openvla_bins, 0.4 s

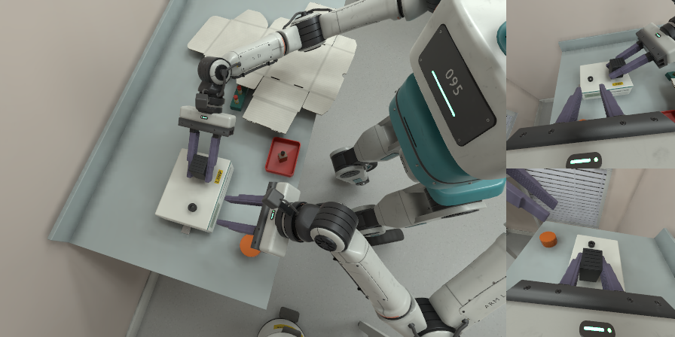R -138 16 726, -19 94 29, -96 -24 16, 39. L -56 96 623, -71 2 71, 28 -91 30, 44. Base. Camera 1586, -8 -34 -94

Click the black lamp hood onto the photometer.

129 134 144 131 129 127 0 128 128 128 128 128 128 87 128 128 128
